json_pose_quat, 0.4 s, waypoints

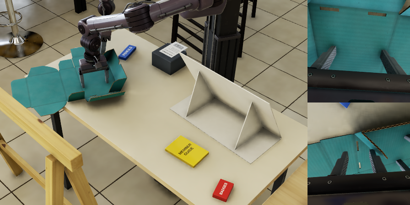R 446 -96 56, 24 23 -94, -1 97 23, 44. L 513 66 15, 0 0 -100, 100 1 0, 95. Base. Camera 748 1657 1240, -23 -73 -65, -95 30 0
{"right": {"position": [0.446, -0.096, 0.056], "rotation": [0.120, 0.010, 0.986, 0.117], "gripper": 0.044}, "left": {"position": [0.513, 0.066, 0.015], "rotation": [0.002, -0.702, -0.712, -0.001], "gripper": 0.095}, "base": [0.000, 0.000, 0.000]}

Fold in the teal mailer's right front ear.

{"right": {"position": [0.509, -0.150, 0.061], "rotation": [0.153, 0.005, 0.985, 0.078], "gripper": 0.060}, "left": {"position": [0.512, 0.065, 0.000], "rotation": [0.006, -0.705, -0.710, 0.007], "gripper": 0.096}, "base": [0.000, 0.000, 0.001]}
